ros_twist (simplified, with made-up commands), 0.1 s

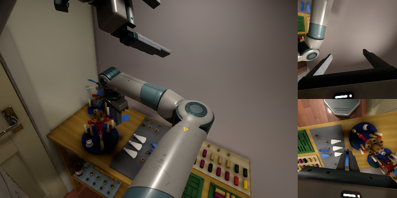R 540 127 1019, 12 -2 -99, 9 100 -1, 12. L 518 -38 1504, 87 -20 -44, 46 64 61, 128. Base. Camera 163 -259 1610, 66 40 -63, 60 -79 12

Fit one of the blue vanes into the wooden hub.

right_twist: {linear: {x: -0.005, y: 0.174, z: 0.098}, angular: {x: -0.09, y: -0.08, z: -0.89}}
right_gripper: {position: 0.000}
left_twist: {linear: {x: 0.000, y: 0.000, z: 0.000}, angular: {x: 0.00, y: 0.00, z: 0.00}}
left_gripper: {position: 0.128}
cmd_vel: {linear: {x: 0.000, y: 0.000}, angular: {z: 0.00}}
